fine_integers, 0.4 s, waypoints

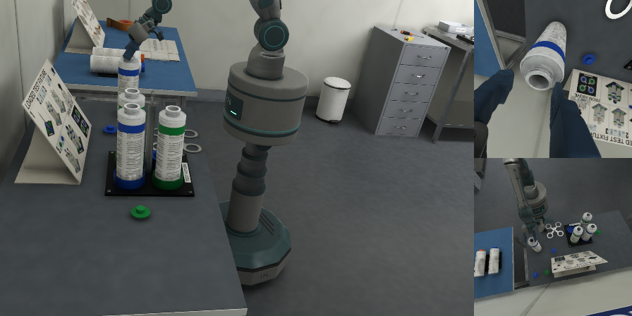R 559 -187 1028, 45 -16 -88, 35 94 0, 66. Base. Camera 1080 1515 1584, -48 -74 -48, -87 47 15
55856,-18727,102809,4671,26111,-1172,6554,0,0,0

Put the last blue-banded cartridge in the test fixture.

56175,-19015,102156,4667,26089,-1180,6554,1,-8,-1
